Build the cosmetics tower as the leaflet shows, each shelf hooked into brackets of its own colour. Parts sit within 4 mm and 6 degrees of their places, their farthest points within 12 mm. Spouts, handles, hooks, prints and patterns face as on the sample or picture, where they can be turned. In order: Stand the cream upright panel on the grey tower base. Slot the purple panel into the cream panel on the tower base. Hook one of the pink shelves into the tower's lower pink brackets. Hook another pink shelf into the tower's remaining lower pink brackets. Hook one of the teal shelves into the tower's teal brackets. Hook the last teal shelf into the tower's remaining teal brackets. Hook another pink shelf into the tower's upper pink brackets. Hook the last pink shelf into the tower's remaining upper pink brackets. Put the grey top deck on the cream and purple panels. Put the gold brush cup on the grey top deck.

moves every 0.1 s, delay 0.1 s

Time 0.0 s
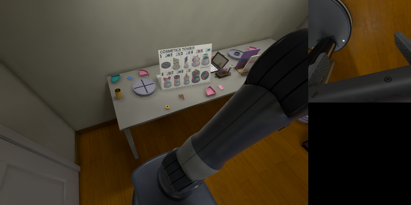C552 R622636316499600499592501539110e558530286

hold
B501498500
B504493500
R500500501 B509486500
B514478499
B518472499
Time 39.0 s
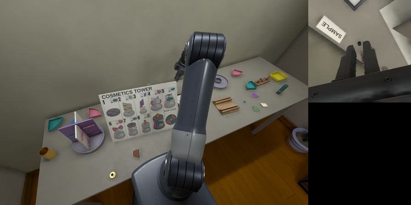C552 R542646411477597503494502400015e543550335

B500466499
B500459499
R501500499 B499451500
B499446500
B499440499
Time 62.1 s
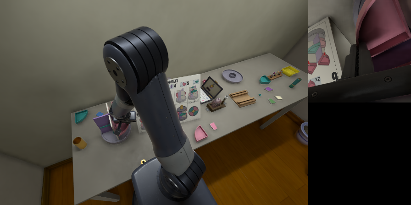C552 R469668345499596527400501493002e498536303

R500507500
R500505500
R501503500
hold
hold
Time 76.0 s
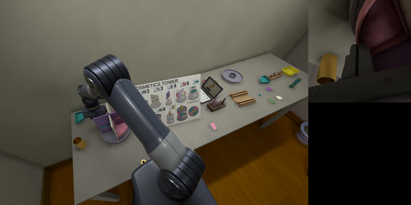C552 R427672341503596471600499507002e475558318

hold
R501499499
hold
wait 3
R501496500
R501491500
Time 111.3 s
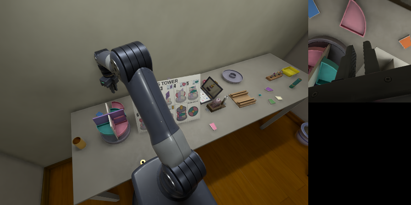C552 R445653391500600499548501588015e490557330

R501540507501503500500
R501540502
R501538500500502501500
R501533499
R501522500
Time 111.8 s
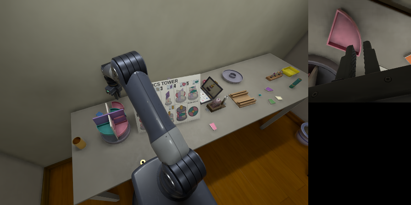C552 R446675394500600499552501585015e486568337

R501511500
R501505500
hold
hold
R501498499500501500500
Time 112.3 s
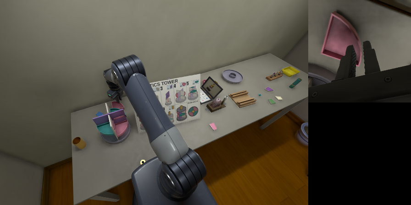C552 R446680394500600499552501585015e485570338

hold
hold
R501504499
R501509499
R500513499
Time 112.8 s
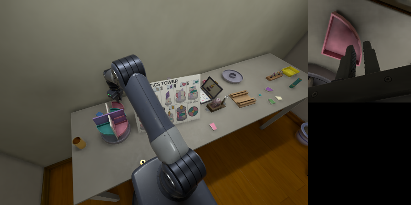C552 R446680394500600499553500585015e485570338

R500515499
R501514499
R501508500
R501503500
hold
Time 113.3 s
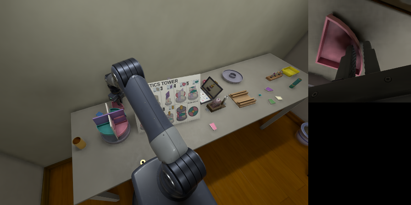C552 R446687393500600499553501585015e484574340

R501499499500500500485
hold
hold
hold
hold
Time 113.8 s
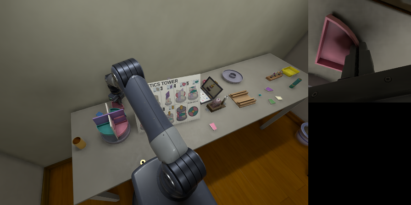C552 R446688393500600499553501585002e484574340

hold
R501493500
R501487500
R501480499500497500500
R501473499500492500500
R501463499500488500500
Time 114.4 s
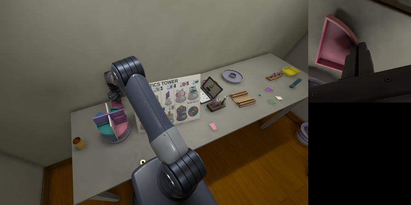C552 R446680393500600499548500588002e485570338

R501455499500484500500
R501451499500482500500
R501448499500481500500
R500448497500481500500
R498450494500480500500
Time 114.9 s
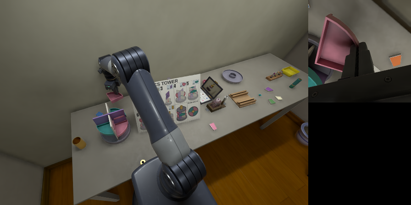C552 R445656393500600500521500598002e489560332

R495453489500478500500
R492456484500477500500
R487462477500477500500
R484468471500477500500
R480474465500476500500
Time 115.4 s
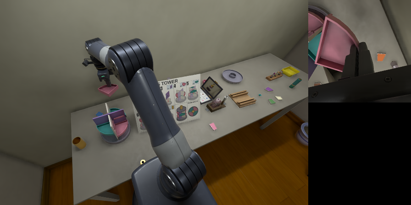C552 R439632383500600500474500597002e491548320

R479480463500477500500
R478486461500477500500
R478490461499476500500
R481501464499476500500
R484511467500474501500
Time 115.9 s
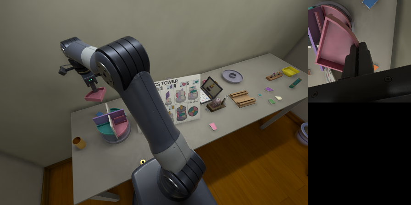C552 R428625365501600500438501579002e490543311

R490525474500476501500
R496534482500478500500
R501536490500483500500
R504533495500489500500
R504524498500495500500
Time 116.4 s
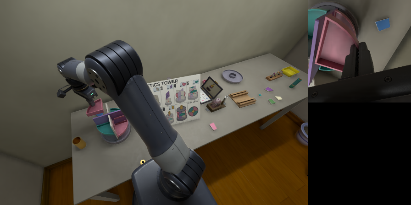C552 R425641355500600500413500549002e486544308

R504515499
R503506499
hold
R501499500
hold
R502500499
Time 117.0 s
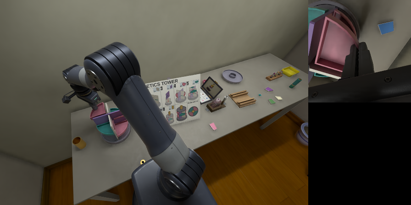C552 R426647354501600500412501547002e484545309

R505502498
R508505497
R508508497
R506509498
R503509499
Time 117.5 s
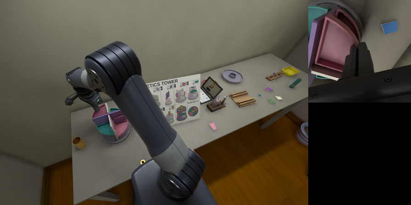C552 R428650353501600500412501547002e485545309

R502507499
R501504499
hold
hold
R501501500500500501510
hold
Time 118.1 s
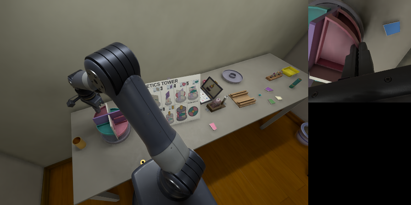C552 R428653353501600500412501547002e484546310

R501500500
hold
hold
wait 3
R501496499
R501490499
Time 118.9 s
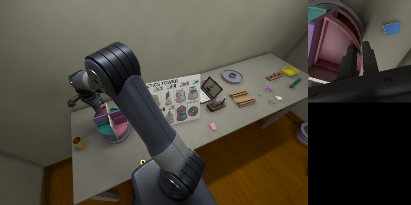C552 R428653353500600500412500547012e484546310

R501479500
R500468502
R504459505499500501500
R511453507498501501500
R519450510498502501503
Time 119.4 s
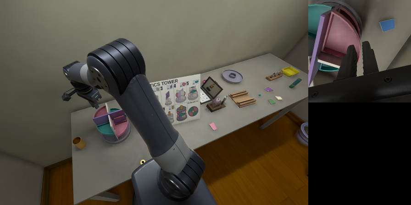C552 R429637355499600499412500547012e491540306

R525452511
R529457511499501501500
R528463510498501501500
R524471509
R518481506
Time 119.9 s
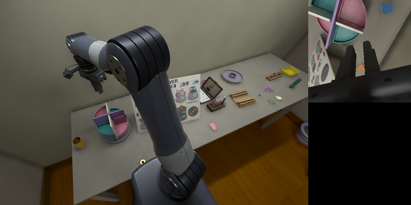C552 R440616360497600496413500549015e500535304

R510490503500500500500
R504496501
hold
hold
B500498500
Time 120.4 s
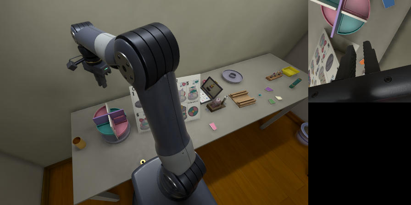C552 R445611362497600496413500549015e503534303

B500491500
B500481500
B500470500
B500461499
B500454499
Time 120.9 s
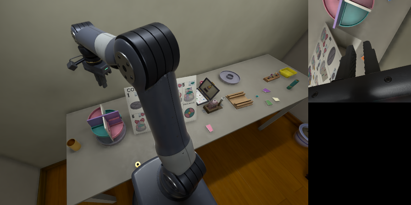C552 R446611362498600496413500549015e502533302

B500446499
B499441499
B499436499
B500432499
B500431499
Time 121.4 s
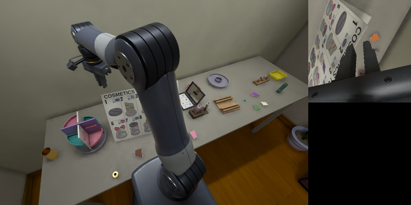C552 R445611362498600496413500549015e504534303

B500433499
B500433500
B500436500
B499442499
B499448499
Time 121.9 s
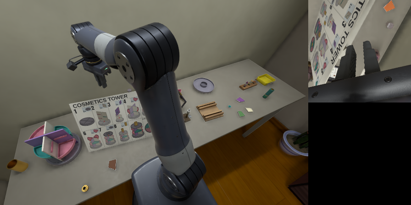C552 R445611362497600495413500549015e503534303

B500456499
B500463500
B500473500
B500483500
B500492499
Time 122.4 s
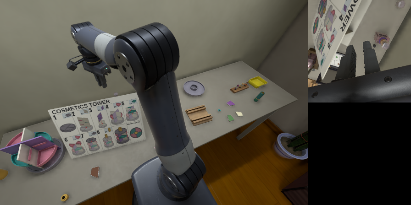C552 R445611362497600495413500549015e503534303

hold
hold
hold
hold
R507501502
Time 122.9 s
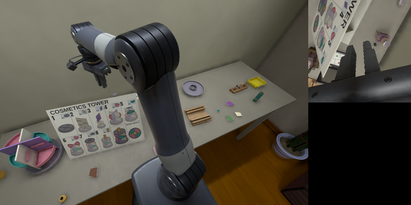C552 R445611362497600496413500549015e503534303

R513503506
R524507512499501501500
R534510517498502502500
R542512521498502502500
R546514523498501502500
